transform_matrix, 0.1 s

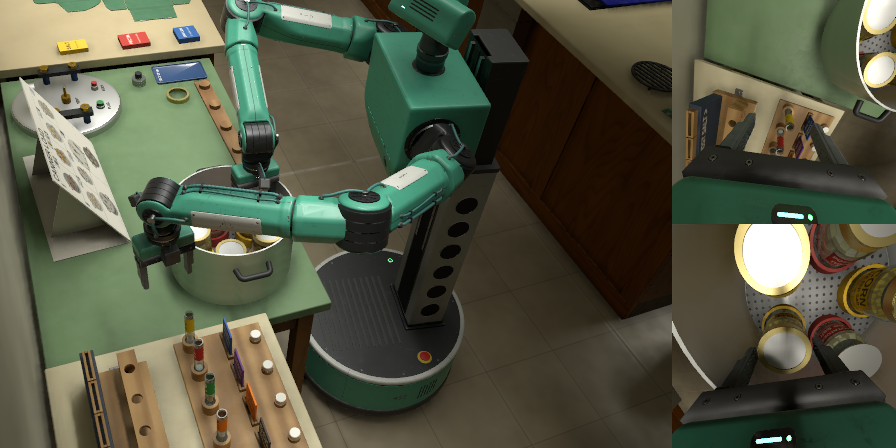R 476 72 137, 0 0 -100, 97 26 1, 82. L 703 394 265, -1 -1 -100, -94 -33 1, 82. Base. Camera 697 1337 1392, -24 -66 -71, -97 22 12
right matrix: -0.257 0.966 0.004 0.476 0.966 0.257 0.005 0.072 0.004 0.005 -1.000 0.137; gripper: 0.082
left matrix: 0.329 -0.944 -0.006 0.703 -0.944 -0.329 -0.005 0.394 0.003 0.007 -1.000 0.265; gripper: 0.082
base: 0.000 0.000 0.000

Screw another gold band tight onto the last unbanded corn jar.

right matrix: -0.269 0.963 0.004 0.475 0.963 0.269 -0.001 0.073 -0.002 0.004 -1.000 0.139
left matrix: 0.329 -0.944 -0.004 0.703 -0.944 -0.329 -0.005 0.394 0.003 0.006 -1.000 0.265
